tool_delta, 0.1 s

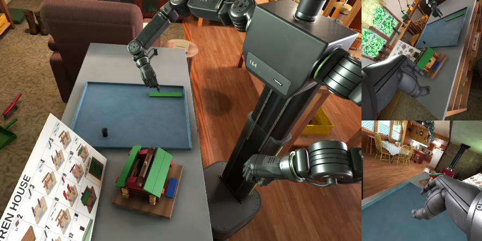R -31 716 882, 43 88 -20, 22 -31 -92, 27, tips 12 12 104, 13 66 105, 6 37 62, -8 34 56, -18 33 50. L 251 535 319, -3 100 -3, 85 1 -53, 17, tips 12 -18 104, 12 -60 105, 6 -36 62, -8 -34 55, -18 -33 50. Base. Camera 861, 8 72 69, 99 -11 0

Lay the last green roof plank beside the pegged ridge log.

R521433527516498514500t500500500i500501500m500500500r500500500l500500500 L500500500500500500499t500500500i500500500m500500499r500500499l500500500 B500500500
